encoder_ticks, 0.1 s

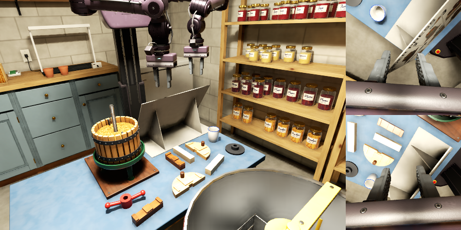R joints 76 5 -89 60 -83 -12 8, 528 5 356, 0 0 -100, -68 -73 0, 40. L joints 70 54 -86 109 -82 -15 -81, 415 222 357, 0 0 -100, -70 -71 0, 40. Torso joints 946. Base. Camera 1286 -275 584, -84 35 -41, 40 91 -5
2917,2101,1041,2736,1099,1911,2141,40,2842,2661,1074,3290,1111,1875,1130,40,946,0,0,2048

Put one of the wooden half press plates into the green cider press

2917,2101,1041,2737,1099,1911,2142,40,2842,2663,1074,3292,1111,1875,1130,40,946,42,-29,2082
